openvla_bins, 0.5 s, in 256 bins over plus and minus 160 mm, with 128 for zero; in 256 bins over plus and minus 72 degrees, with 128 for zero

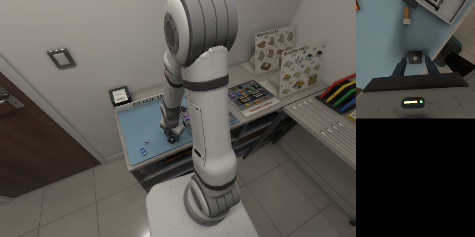R -29 97 759, 0 62 79, 84 42 -34, 50. Base. Head -17 52. Camera 697, 0 -62 -78

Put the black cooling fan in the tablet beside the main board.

127 130 130 128 128 128 117 128 128 128 128 128
